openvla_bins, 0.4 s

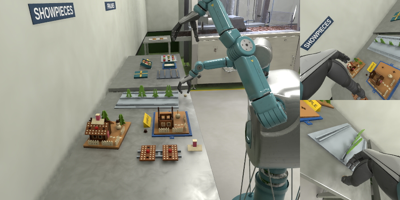R 268 -64 1807, 5 92 39, -99 -1 17, 34, tips 15 22 125, 24 71 125, 7 71 126. L 180 -309 1181, 0 91 41, 95 13 -29, 96, tips 15 12 123, 21 -106 124, 4 -106 125. Base. Camera 711, -6 -92 -39

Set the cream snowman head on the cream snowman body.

132 129 142 128 128 128 91 128 128 128 128 128 128 128 128 128 128 128 128 128 128 128 255 128 128 128 128 128 128 128 128 128 128 128 128
